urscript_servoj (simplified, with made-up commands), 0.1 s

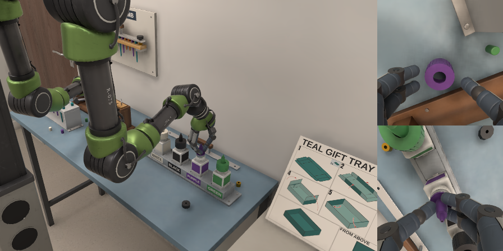R joints -10 -4 107 -20 -69 -149, 495 -182 147, -1 0 -100, -94 34 1, 6, tips 0 -13 145, 12 10 147, -12 11 146. L joints 25 -3 89 -27 -55 -135, 442 432 45, 0 -1 -100, 50 87 -1, 54, tips 0 36 145, 12 -35 147, -12 -34 147. Torso joints 816. Base. Camera -260 -781 804, 65 57 -50, 67 -74 3
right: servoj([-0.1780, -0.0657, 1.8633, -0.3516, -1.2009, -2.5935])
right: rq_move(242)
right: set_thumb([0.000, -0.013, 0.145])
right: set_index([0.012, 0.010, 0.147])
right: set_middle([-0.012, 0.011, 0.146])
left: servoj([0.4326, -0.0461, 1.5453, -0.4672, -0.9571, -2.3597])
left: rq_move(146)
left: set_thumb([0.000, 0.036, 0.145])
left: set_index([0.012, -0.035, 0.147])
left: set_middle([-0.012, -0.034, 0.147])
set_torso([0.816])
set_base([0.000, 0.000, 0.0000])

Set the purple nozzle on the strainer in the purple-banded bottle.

right: servoj([-0.1778, -0.0653, 1.8613, -0.3467, -1.1978, -2.6022])
right: rq_move(239)
right: set_thumb([0.000, -0.015, 0.145])
right: set_index([0.012, 0.011, 0.147])
right: set_middle([-0.012, 0.012, 0.146])
left: servoj([0.4323, -0.0334, 1.4785, -0.4857, -0.9090, -2.3282])
left: rq_move(163)
left: set_thumb([0.000, 0.031, 0.145])
left: set_index([0.012, -0.030, 0.147])
left: set_middle([-0.012, -0.029, 0.147])
set_base([0.000, 0.000, -0.0001])
